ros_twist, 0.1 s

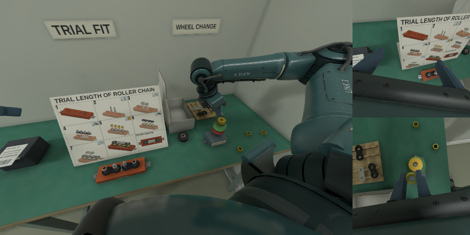R 360 -374 194, -8 -48 -87, -99 15 1, 21. L 512 244 334, 56 -43 -71, -61 -80 1, 110. Base. Head -29 42. Camera 103 -40 509, 65 -35 -67, -48 -88 0

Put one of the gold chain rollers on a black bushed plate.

right_twist: {linear: {x: 0.009, y: 0.179, z: -0.003}, angular: {x: 0.11, y: 0.00, z: 0.76}}
right_gripper: {position: 0.000}
left_twist: {linear: {x: 0.000, y: 0.000, z: 0.000}, angular: {x: 0.00, y: 0.00, z: 0.00}}
left_gripper: {position: 0.110}
cmd_vel: {linear: {x: 0.000, y: 0.000}, angular: {z: 0.00}}
head: {pan: 0.00, tilt: 0.00}
